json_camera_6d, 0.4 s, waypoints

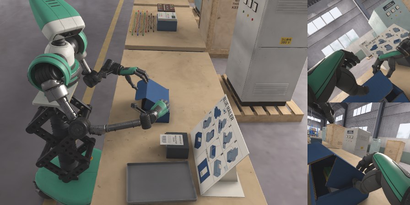R 28 30 1575, 4 12 99, 68 -73 6, 29, tips 16 31 123, 21 76 125, 5 75 124, -12 76 122, -27 77 110. L -72 -101 1566, 64 75 19, -68 42 60, 70, tips 15 -4 124, 21 -89 125, 4 -89 125, -13 -90 122, -27 -91 109. Base. Camera 1012, 4 -82 -56
{"right": {"position": [0.028, 0.030, 1.575], "rotation": [-0.734, -0.669, 0.114, 0.677, -0.733, 0.059], "gripper": 0.029, "thumb": [0.016, 0.031, 0.123], "index": [0.021, 0.076, 0.125], "middle": [0.005, 0.075, 0.124], "ring": [-0.012, 0.076, 0.122], "little": [-0.027, 0.077, 0.110]}, "left": {"position": [-0.072, -0.101, 1.566], "rotation": [-0.364, 0.511, -0.779, -0.681, 0.424, 0.597], "gripper": 0.070, "thumb": [0.015, -0.004, 0.124], "index": [0.021, -0.089, 0.125], "middle": [0.004, -0.089, 0.125], "ring": [-0.013, -0.090, 0.122], "little": [-0.027, -0.091, 0.109]}, "base": [0.000, 0.000, 0.000]}

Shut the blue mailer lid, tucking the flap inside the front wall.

{"right": {"position": [0.027, 0.032, 1.577], "rotation": [-0.731, -0.672, 0.113, 0.681, -0.730, 0.064], "gripper": 0.036, "thumb": [0.017, 0.025, 0.123], "index": [0.020, 0.082, 0.125], "middle": [0.004, 0.073, 0.123], "ring": [-0.012, 0.080, 0.122], "little": [-0.027, 0.081, 0.110]}, "left": {"position": [-0.064, -0.079, 1.579], "rotation": [-0.364, 0.508, -0.781, -0.718, 0.381, 0.583], "gripper": 0.070, "thumb": [0.015, -0.005, 0.124], "index": [0.021, -0.089, 0.125], "middle": [0.004, -0.088, 0.125], "ring": [-0.013, -0.089, 0.122], "little": [-0.027, -0.090, 0.109]}, "base": [0.000, 0.000, 0.000]}
